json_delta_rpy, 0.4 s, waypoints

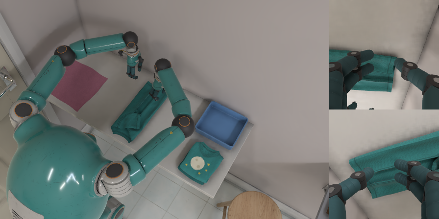R 586 -69 889, 1 8 -100, -97 24 1, 30, tips 0 -24 145, 12 23 147, -12 23 147. L 622 98 904, 0 -8 -100, 100 9 0, 30, tips 0 24 146, 12 -23 147, -12 -23 146. Base. Camera -169 -593 2280, 43 28 -86, 56 -83 1

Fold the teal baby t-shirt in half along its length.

{"right": {"position": {"x": 59.0, "y": 4.2, "z": -31.4}, "rotation": {"roll": 0.5, "pitch": -0.6, "yaw": 15.6}, "thumb": {"thumb_x": 0.0, "thumb_y": 0.3, "thumb_z": 0.1}, "index": {"index_x": 0.0, "index_y": -0.2, "index_z": 0.0}, "middle": {"middle_x": 0.0, "middle_y": 0.5, "middle_z": -0.1}}, "left": {"position": {"x": 17.6, "y": -47.3, "z": -42.9}, "rotation": {"roll": -1.7, "pitch": 0.0, "yaw": -2.8}, "thumb": {"thumb_x": 0.0, "thumb_y": -0.4, "thumb_z": 0.6}, "index": {"index_x": 0.0, "index_y": 0.7, "index_z": 0.1}, "middle": {"middle_x": 0.0, "middle_y": 0.6, "middle_z": 0.1}}, "base": {"forward": 0.3, "left": -0.2, "turn_left": 0.0}}
